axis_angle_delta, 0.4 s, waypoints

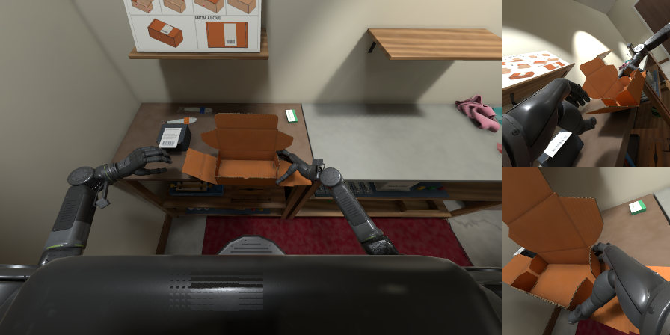R 430 -99 808, -3 88 -47, 100 1 -5, 96, tips 14 -25 115, 21 121 114, 5 121 114, -12 119 114, -28 115 94. L 392 318 886, 36 -66 -67, -32 58 -75, 34, tips 15 -22 124, 21 -71 125, 4 -72 125, -12 -73 121, -28 -75 109. Base. Head 0 58. Camera 65 1 1411, 52 0 -86, 0 -100 0

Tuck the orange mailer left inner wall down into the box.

right position: 0.0 0.0 -0.1; rotation: 0.89 0.32 0.31 0.1; thumb: 0.0 -0.1 -0.1; index: 0.0 -0.1 0.1; middle: 0.0 -0.1 0.1; ring: 0.0 -0.3 0.1; little: 0.0 -0.2 0.2
left position: 0.1 -0.1 0.0; rotation: 0.73 0.52 -0.45 0.4; gripper: 3.5; thumb: 0.0 0.1 0.0; index: 0.0 0.0 0.0; middle: 0.0 0.0 0.0; ring: 0.0 0.0 0.0; little: 0.0 0.0 0.0
base: 0.0 0.0 0.0
